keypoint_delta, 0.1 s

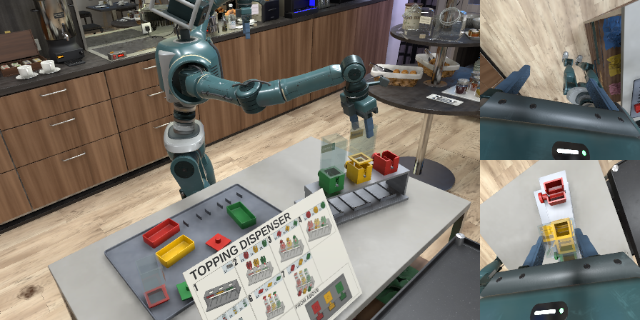R 346 536 1070, 26 96 11, 41 0 -91, 56. L 7 401 1880, 0 100 0, 9 0 -100, 110. Base. Camera 831, -3 50 86, 100 6 0

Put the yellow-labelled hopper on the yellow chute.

R500501500502500496498500504 L500500500 B500500500
